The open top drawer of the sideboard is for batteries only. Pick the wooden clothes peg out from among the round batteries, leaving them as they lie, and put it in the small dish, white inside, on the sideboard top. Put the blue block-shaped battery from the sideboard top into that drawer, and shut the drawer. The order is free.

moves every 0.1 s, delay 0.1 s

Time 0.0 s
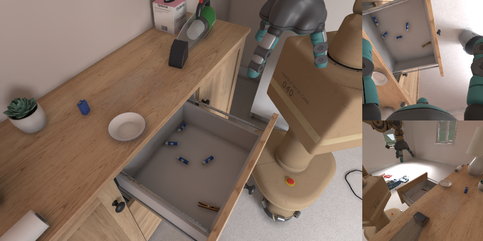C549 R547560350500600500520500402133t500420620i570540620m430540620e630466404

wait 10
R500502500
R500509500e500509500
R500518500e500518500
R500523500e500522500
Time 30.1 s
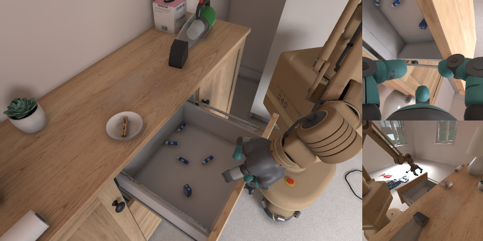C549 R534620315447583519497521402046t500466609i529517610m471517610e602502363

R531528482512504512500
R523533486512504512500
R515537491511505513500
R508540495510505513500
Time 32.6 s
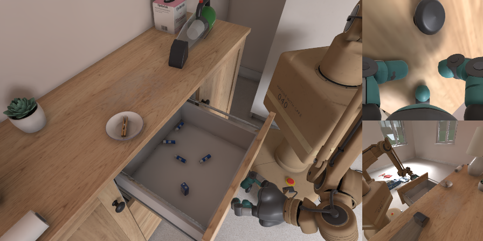C549 R538649313428550547475545414044t500468609i529517610m472516609e599542332

R485500510
R484500511
R482500512t500494504m497502502
R481500512
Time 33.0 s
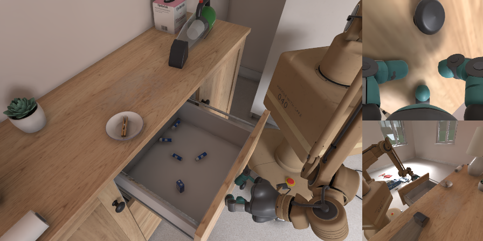C549 R534649315428550547475545414044t500468609i529517610m472516610e597541333

R480500513
R479500514t500493504
R478500515
R477500515
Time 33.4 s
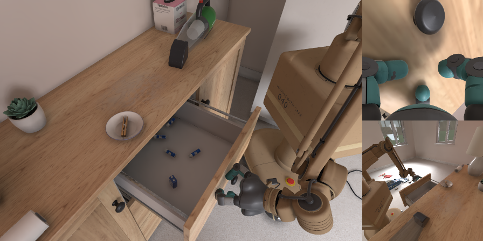C549 R528649319428550548475545414044t500468609i529517610m472516610e593541335

R475500516t500492504
R474500517
R473500518m496502502
R471500519
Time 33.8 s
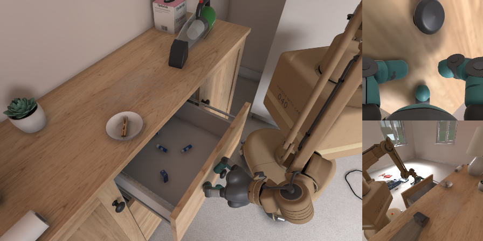C549 R520649325428550548475545414044t500468609i529517610m472516610e588541339

R470500520t500491505
R469500520
R468500520
R468500521t500490505
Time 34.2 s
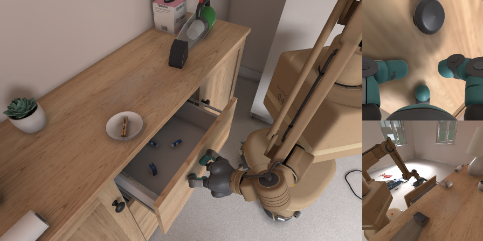C549 R509649332428550548475545414045t500468609i529517610m472516610e582542343

R469500520m495503502
R471500520
R472500519t500490505
R472500518t500489505
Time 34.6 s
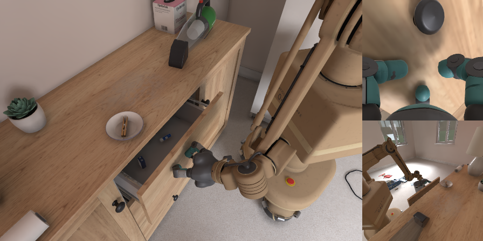C549 R499649339428550548475545414045t500468609i529517610m471516610e575542349

R474500517
R475500517
R477500516
R478500515t500489505m496502501
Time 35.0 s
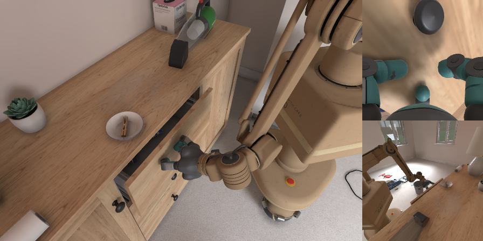C549 R490649345428550548475545414046t500467609i529517610m471517610e571543353

R479500514
R480500514
R482500513t500489505
R483500512
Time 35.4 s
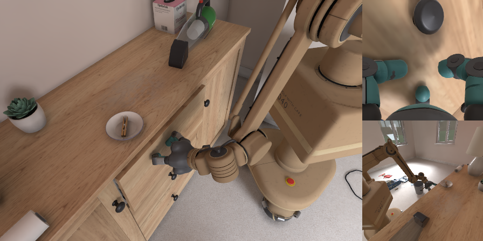C549 R483649349428550548475545414046t500467609i529517610m471517609e568544357

R484500511t500488505
R486500511
R487500510
R489499509m498501502
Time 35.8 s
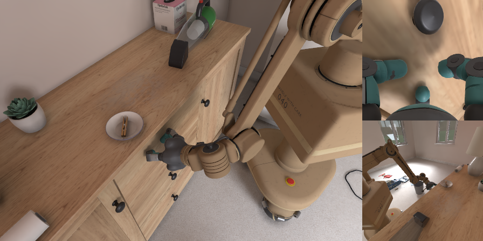C549 R479649352428550548475545414047t500467609i529517610m470517609e566545359

R490499508
R489500509
hold
R488499509
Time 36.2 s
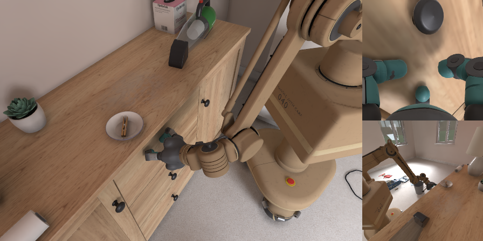C549 R478649352428550548475545414047t500467609i529517610m470517610e565545359

Rm499501502
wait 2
R496499505t500483508i504502503m495503504
R505499499t500478510i507504506m490506508
R518498490t500473510i509505508m486508509
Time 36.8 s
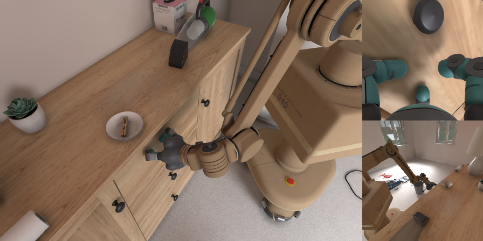C549 R479649352428550548475545414047t500466609i530517610m470517610e565545359

R527495484t500472509i508504507m491505507
R533487479t500492504m497502503
R534480477t500509500
R531478480t500515498m502499499
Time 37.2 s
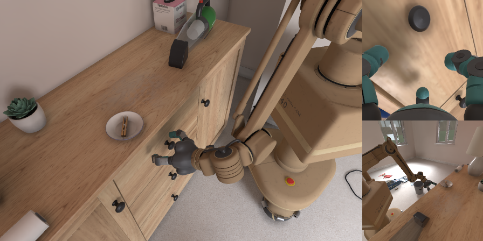C549 R489647346428551548475545414081t500439621i538522618m459524619e571541355

R525480485
R518485490t500506498
R512489494
R505494498
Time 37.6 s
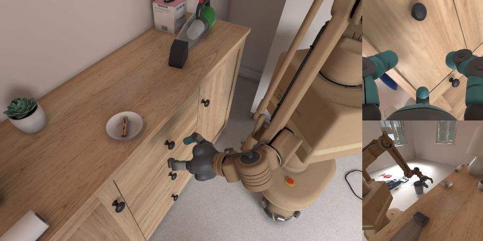C549 R500638338428551547475545414071t500453619i539523619m461523619e579532351

hold
hold
hold
hold
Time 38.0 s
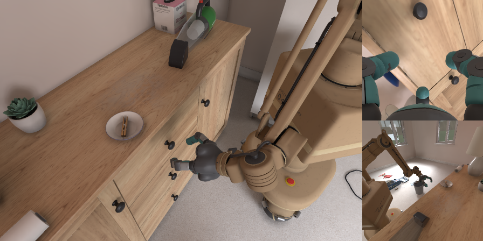C549 R501637337428551548475545414070t500454618i539523619m461523619e580531351

hold
hold
hold
hold
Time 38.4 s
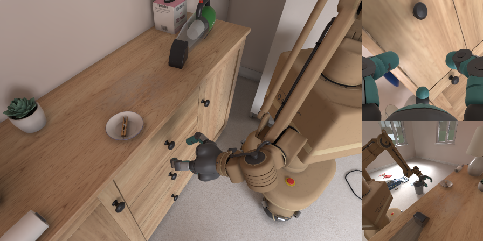C549 R501637337428551548475545414070t500454618i539523619m461523619e580531351

hold
hold
hold
hold
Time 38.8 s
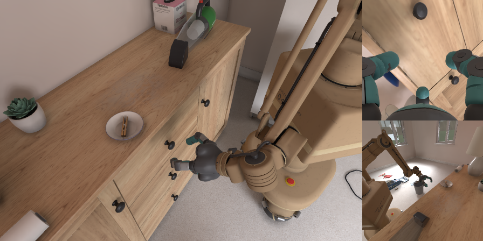C549 R501637337428551548475545414070t500454618i539523619m461523619e580531351

done
